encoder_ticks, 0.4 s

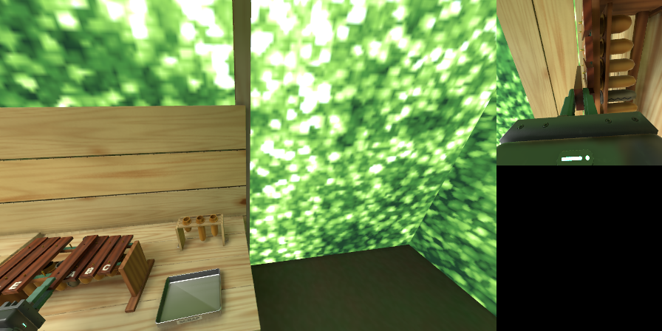R joints 7 57 112 -122 85 80, 567 -214 236, 43 -90 1, 0 -1 -100, 14. Torso joints 492. Base. Camera -141 -89 808, 27 -87 -41, -96 -30 0
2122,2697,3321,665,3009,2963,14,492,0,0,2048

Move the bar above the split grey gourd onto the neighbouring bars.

2122,2713,3317,664,3015,2972,34,493,0,0,2048
